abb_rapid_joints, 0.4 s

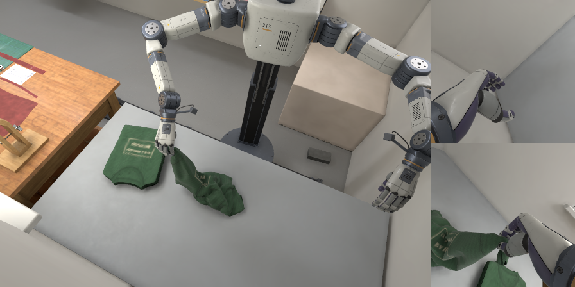R joints 70 60 -88 93 47 -35 44, 646 -311 311, 18 3 -98, 97 17 18, 1, tips 14 35 125, 21 51 126, 3 52 126, -13 48 122, -28 49 109. L joints 92 62 -93 63 110 -46 -26, 688 472 460, 16 -5 -99, -93 33 -17, 64, tips 15 -7 124, 21 -86 125, 4 -87 126, -12 -87 122, -28 -89 109. Torso joints 929. Base. Camera 1175 -4 1299, -53 -12 -84, -27 96 4
T_ROB_R: MoveAbsJ [70.1,59.8,-87.6,93.1,47.4,-35.3,43.9], vmax, fine, tool0;
T_ROB_R: g_MoveTo 1.5;
T_ROB_R: Set_thumb [13.8,35.4,124.9];
T_ROB_R: Set_index [21.4,51.4,126.0];
T_ROB_R: Set_middle [2.6,52.3,126.2];
T_ROB_R: Set_ring [-12.6,47.5,122.2];
T_ROB_R: Set_little [-27.5,49.0,109.2];
T_ROB_L: MoveAbsJ [92.4,62.4,-92.9,63.4,110.1,-46.1,-26.4], vmax, fine, tool0;
T_ROB_L: g_MoveTo 64.4;
T_ROB_L: Set_thumb [14.8,-7.1,124.5];
T_ROB_L: Set_index [20.9,-86.2,125.2];
T_ROB_L: Set_middle [4.1,-86.7,125.6];
T_ROB_L: Set_ring [-12.5,-86.9,121.7];
T_ROB_L: Set_little [-27.7,-88.7,108.9];
Set_torso [929.1];
Set_base [0.0,0.0,0.0];

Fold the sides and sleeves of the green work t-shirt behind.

T_ROB_R: MoveAbsJ [73.0,60.9,-87.3,94.9,50.7,-37.9,41.8], vmax, fine, tool0;
T_ROB_R: g_MoveTo 0.0;
T_ROB_R: Set_thumb [20.7,79.1,100.6];
T_ROB_R: Set_index [18.3,26.2,113.2];
T_ROB_R: Set_middle [4.8,38.5,119.1];
T_ROB_R: Set_ring [-12.5,47.0,122.0];
T_ROB_R: Set_little [-27.4,49.0,109.2];
T_ROB_L: MoveAbsJ [92.6,62.4,-92.6,63.4,109.7,-46.6,-26.1], vmax, fine, tool0;
T_ROB_L: g_MoveTo 64.2;
T_ROB_L: Set_thumb [14.8,-6.4,124.0];
T_ROB_L: Set_index [20.7,-86.0,124.9];
T_ROB_L: Set_middle [4.3,-87.5,125.1];
T_ROB_L: Set_ring [-12.4,-86.9,121.8];
T_ROB_L: Set_little [-27.9,-88.6,108.8];
Set_torso [903.5];
Set_base [0.0,-0.1,0.0];
